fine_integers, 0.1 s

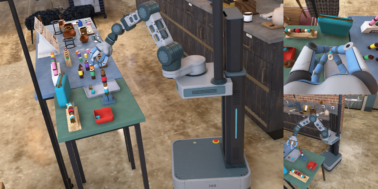R 675 -67 212, 67 23 -71, -24 -83 -50, 24, tips 0 -18 154, 15 0 153, 0 25 157, -25 0 157. Base. Camera 173 1872 1013, 10 -87 -47, -99 -5 -12
67489,-6715,21189,-25155,5772,-9092,2400,0,-1792,15426,1515,0,15252,0,2509,15657,-2510,0,15655,0,0,0

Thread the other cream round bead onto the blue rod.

66024,-4009,25987,-25129,5980,-9109,956,0,-1780,15393,1484,0,15235,0,1451,15194,-1457,0,15195,14,-1,-2
